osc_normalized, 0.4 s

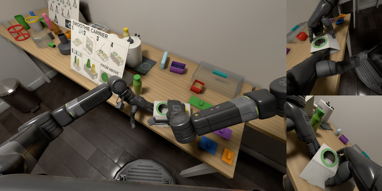R 376 -103 41, 21 -1 -98, 98 -4 21, 68, tips 14 -5 124, 16 112 121, 6 44 68, -10 41 61, -21 41 55. L 367 46 -3, -25 6 -97, -12 99 9, 96, tips 112 -17 71, 27 -142 99, 7 -158 96, -15 -149 92, -23 -33 62. Base. Camera 77 5 608, 57 4 -82, 6 -100 0

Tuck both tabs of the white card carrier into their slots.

[-0.032, -0.002, 0.001, 0.000, 0.000, 0.000, -0.05, 0.000, 0.000, 0.000, 0.000, 0.000, 0.000, 0.000, 0.000, 0.006, 0.000, 0.000, 0.000, 0.003, 0.000, 0.006, 0.002, 0.000, -0.001, 0.000, 0.000, 0.000, -1.00, 0.000, 0.000, 0.000, 0.000, 0.000, 0.000, 0.001, -0.008, -0.008, 0.000, 0.000, 0.000, 0.000, 0.000, 0.000, 0.000, 0.000, 0.000]
